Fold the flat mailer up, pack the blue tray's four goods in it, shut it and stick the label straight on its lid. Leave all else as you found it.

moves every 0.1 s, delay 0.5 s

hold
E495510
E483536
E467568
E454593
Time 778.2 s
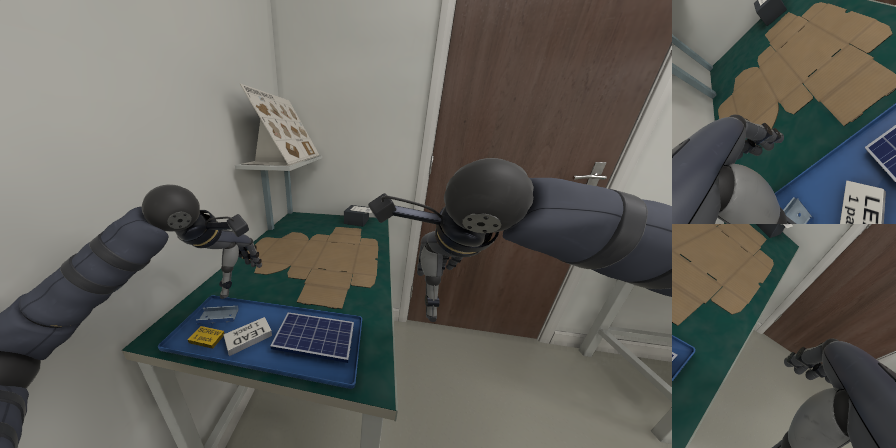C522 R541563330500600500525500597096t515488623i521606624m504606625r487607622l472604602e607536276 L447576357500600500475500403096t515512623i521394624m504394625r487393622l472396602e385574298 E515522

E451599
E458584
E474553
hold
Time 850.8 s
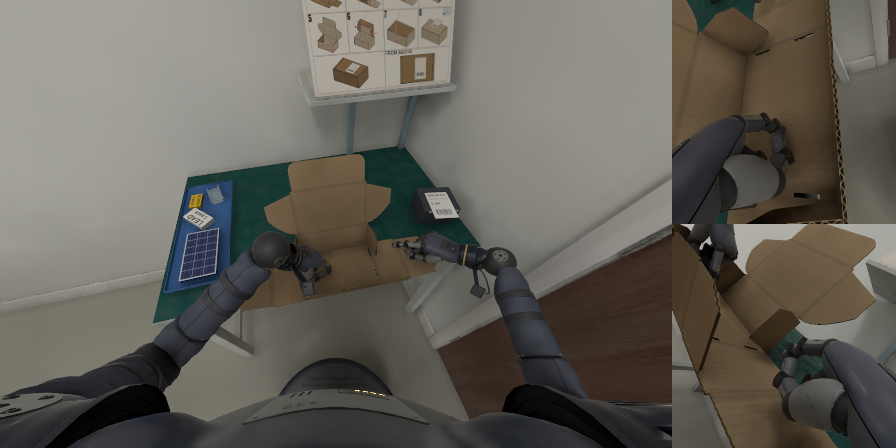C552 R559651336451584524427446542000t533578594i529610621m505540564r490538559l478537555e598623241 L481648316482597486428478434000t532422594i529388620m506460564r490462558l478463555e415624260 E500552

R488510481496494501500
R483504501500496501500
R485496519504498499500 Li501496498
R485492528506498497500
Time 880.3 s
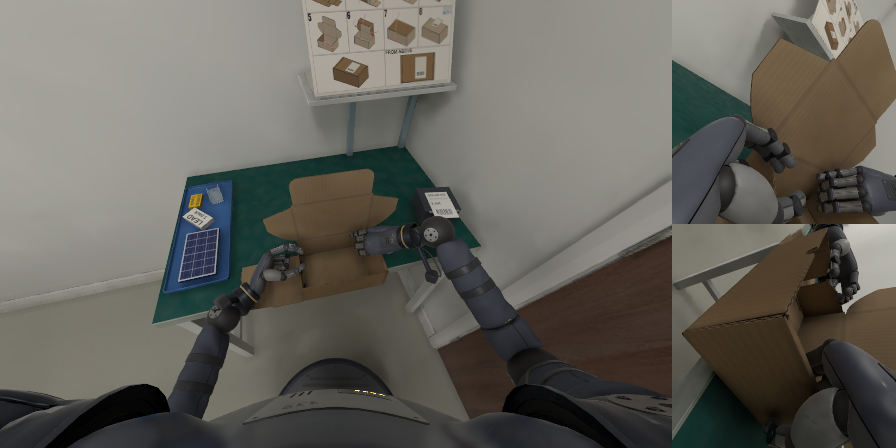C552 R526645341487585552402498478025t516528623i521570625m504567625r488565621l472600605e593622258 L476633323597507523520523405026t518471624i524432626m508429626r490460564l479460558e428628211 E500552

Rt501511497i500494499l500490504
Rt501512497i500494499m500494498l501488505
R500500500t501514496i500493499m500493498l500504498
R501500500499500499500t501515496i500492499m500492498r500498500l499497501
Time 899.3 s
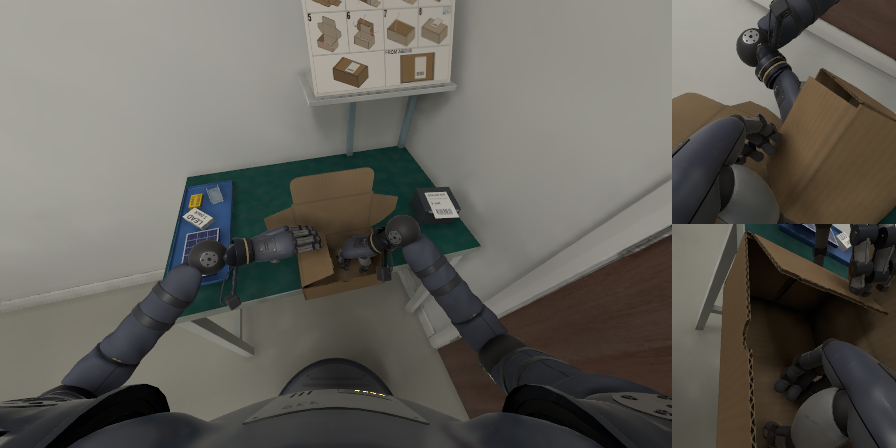C552 R514650326506600497405506531030t514524625i521569626m504568626r488570622l472572609e582624265 L477630329540578549412548497091t515504625i521394620m504402625r487402621l472403606e393615243 E500552

L503503503500499504500t500497500i500508501m500505500r500505500l500504500
L503504502499499503500t500497500i500507501m500505500r500505500l500503500
L503504502499498503500t500497499i500506500m500505500r500505500l499499499
L503504502500497504500t500497500i500505500m500505500r500505500l499497498
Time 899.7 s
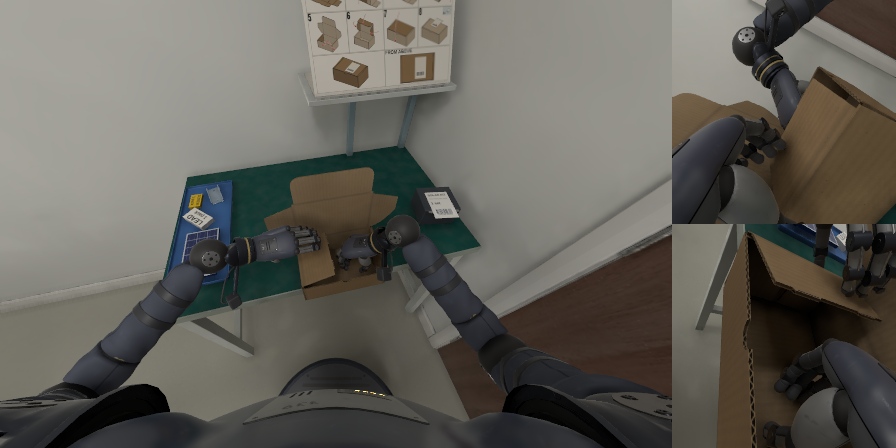C552 R514650326506600497405506531030t514524625i521569626m504570625r488570622l472572609e582624265 L478631330538579549410544497078t515500625i521408624m504407625r487406621l473409609e393615244 E500552

L503505502500497506500t500496500i500505500m500505500r500505500l499497498
Ri501506501m500499500 L503509502500497508500t500494500i500505500m500505500r500505500l499493498
L502512502501497510500i500505500m500505500r500505500l499492498
L501512502501497511500t500496500i500505500m500505500r500505500
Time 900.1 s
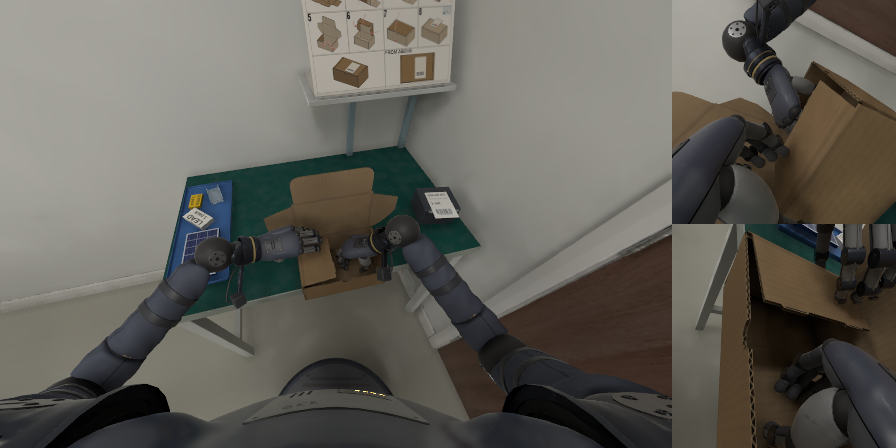C552 R514650326506600497405506531030t514524625i521569626m504570625r488570622l472572609e582624265 L479632330533581549409540495068t515497625i521416626m504412625r487412621l474417611e394616246 E500552

L501510502500496510500t500495500i500499500m500505500r500505500
L500509501500496508500t500495500i500499500m500505500r500505500
L499508500500496507500t500495500m500505500r500505500
L499507499500496506500t500495500m500505500r500505500
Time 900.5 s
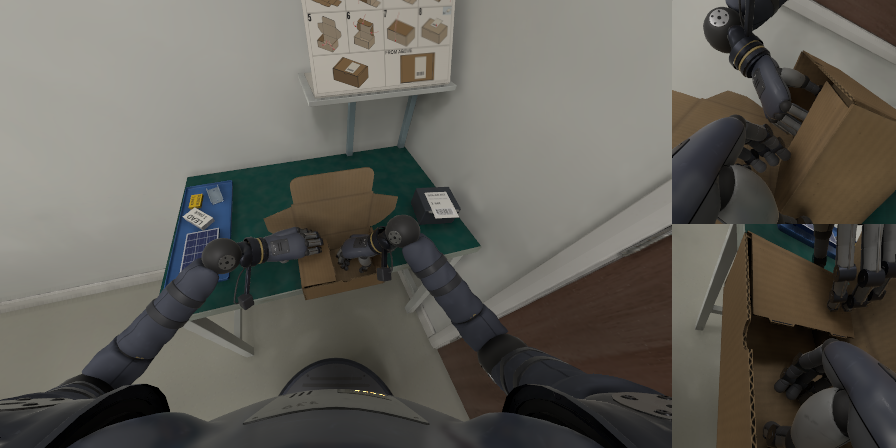C552 R514650326506600497405506531030t514524625i521569625m504570625r488570622l472572609e582624265 L480634330523583550405531491057t515492624i521421625m504418625r487418621l473416611e397617247 E500552

L499507500500497506500t500495500m500505500r500505500
L498507500500497505500m500505500r500505500
Rm500501500 L498506500500497504500t500501500m500499500r500505500
L498506500500498503500t500494499i500504500m500502499r500500501
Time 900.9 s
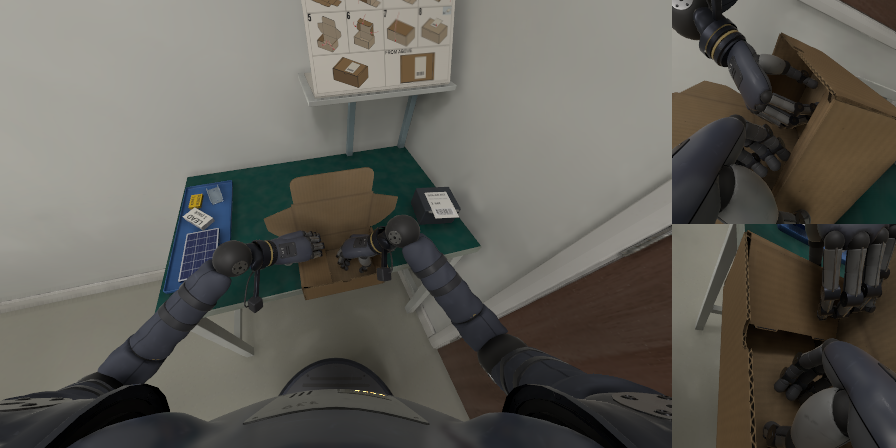C552 R514650326506600497405506531030t514524625i521569625m504569625r488570622l472572609e582624265 L479638331508585552403518486049t515487624i521421625m504425625r487424621l472410609e400620248 E500552

L498506500501499503500m500501499r500498500
L497506500501499503500r500498500
L497504500500498503500t500495500i500504500m500503500r500501500
L498504500500498502500m500503500r500502500
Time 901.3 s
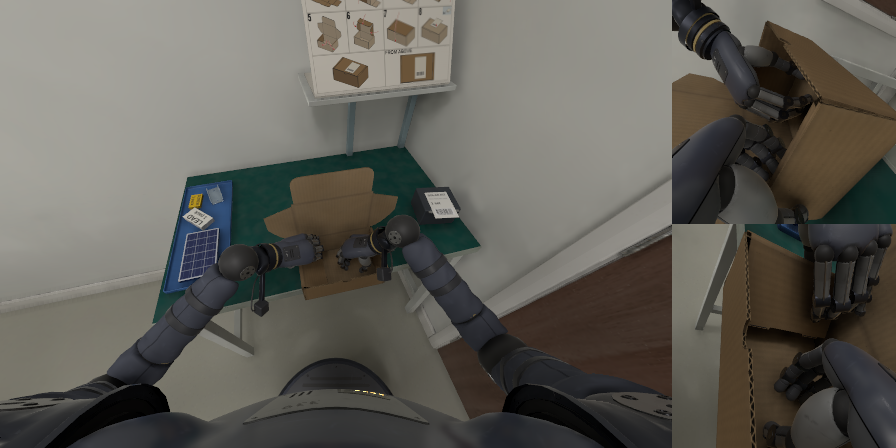C552 R514650326506600497405506531030t514524625i521570625m504569625r488570622l472572609e582624265 L478641330499585552402511481042t515482624i521421625m504429625r487430621l472410609e403622247 E500552

L498504501501499502500i500504500m500504500r500503500
Ri500506501 L497504501t500496500i500504500m500504500r500503500
L497504500500499502500t501495499i500505499m500505500r500503500
Rm500499500 L497504500t501494499i500505499m500505500r500503500
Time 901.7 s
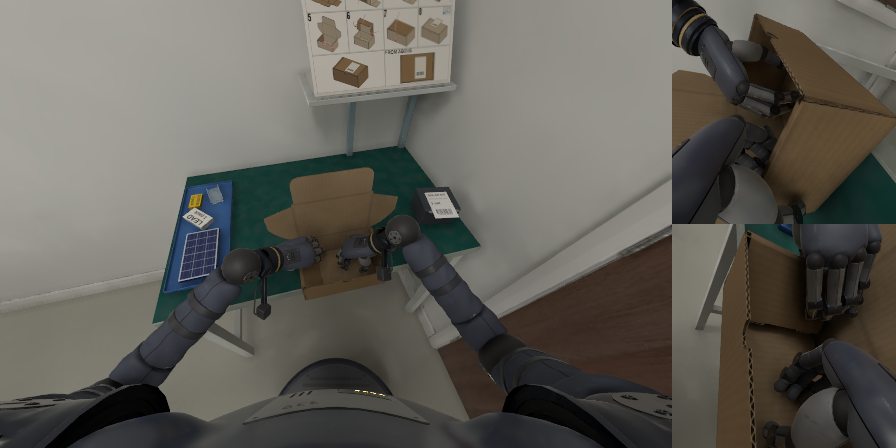C552 R514650326506600497405506531030t514524625i521570625m504570625r488570622l472572609e582624265 L477642330494584553402507479036t515477624i521423625m504429625r487430622l472410609e404622246 E500552

L498504500499499501500t501493498i500506499m500505499r500503500
Ri500505502 L497504501499499501500t500493498m500505499
L497503501498499501500t500493498i500505499m500506498r500502500
L497504501i500506499m500507499
